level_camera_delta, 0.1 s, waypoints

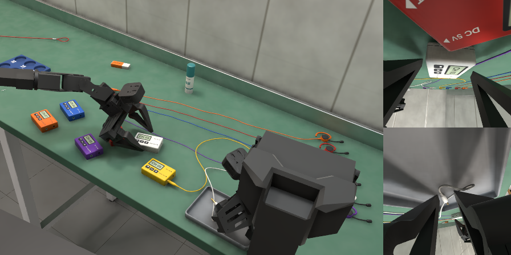R 117 640 542, -43 72 55, -78 1 -63, 20. L -65 634 750, 72 69 -7, 26 -17 95, 64. Camera 659, 5 62 78, 100 -8 0

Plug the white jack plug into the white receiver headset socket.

R500500499499499499499 L501500500500499499499
